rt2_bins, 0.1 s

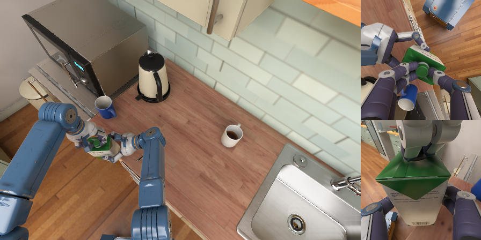R 638 85 1023, -6 89 -46, 99 9 6, 54, tips 0 -39 145, 12 32 146, -12 32 146. L 630 99 1107, 7 -12 -99, -50 85 -14, 17, tips 0 22 144, 12 -13 146, -12 -12 146. Camera 355 -190 1830, 49 -3 -87, 6 -100 6

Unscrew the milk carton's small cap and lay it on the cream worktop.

0 128 128 128 128 128 128 177 128 128 128 128 128 128 128 128 128 128 128 128 126 133 167 251 128 128 128 128 128 128 128 128 128
